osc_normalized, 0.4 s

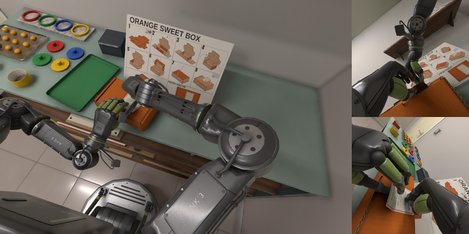R 521 -19 946, 31 3 -95, 41 90 16, 0, tips 12 44 122, 23 49 125, 3 52 126, -12 51 122, -28 53 109. L 448 -4 960, 93 -15 -34, -34 5 -94, 18, tips 15 -30 125, 21 -63 126, 4 -62 125, -12 -63 122, -28 -65 110. Base. Camera 184 -249 1510, 46 7 -89, 28 -96 6

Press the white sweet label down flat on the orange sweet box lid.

[0.000, 0.000, 0.000, 0.000, 0.000, 0.000, 1.00, -0.005, -0.009, -0.002, 0.000, 0.000, 0.000, 0.000, 0.000, 0.000, 0.000, 0.000, 0.000, 0.000, 0.000, 0.000, -0.022, 0.003, 0.001, 0.000, 0.000, 0.000, 0.61, 0.000, 0.000, 0.000, 0.000, 0.000, 0.000, 0.000, 0.000, 0.000, 0.000, 0.000, 0.000, 0.000, 0.000, 0.000, 0.000, 0.000, 0.000]
